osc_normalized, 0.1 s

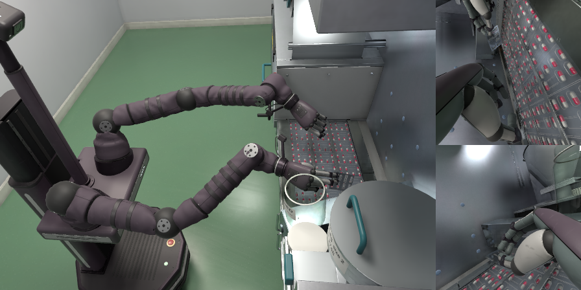R 935 -76 1026, 92 12 -37, 30 -83 46, 1, tips 15 34 139, 24 49 140, 7 50 140, -9 36 57, -22 35 52. L 927 168 1011, 70 24 -67, -32 95 0, 15, tips 15 -20 121, 16 -65 123, 7 -35 80, -9 -32 71, -22 -32 63. Camera 707 -741 1822, -14 70 -70, 99 11 -9

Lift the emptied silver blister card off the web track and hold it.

[0.022, 0.007, 0.004, -0.091, 0.042, 0.050, 1.00, 0.000, 0.000, 0.000, 0.000, 0.000, 0.000, 0.000, 0.000, 0.000, 0.000, 0.000, 0.000, 0.000, 0.000, 0.000, 0.000, 0.000, 0.000, 0.000, 0.000, 0.000, 0.73, 0.000, 0.000, 0.000, 0.000, 0.000, 0.000, 0.000, 0.000, 0.000, 0.000, 0.000, 0.000, 0.000, 0.000, 0.000]
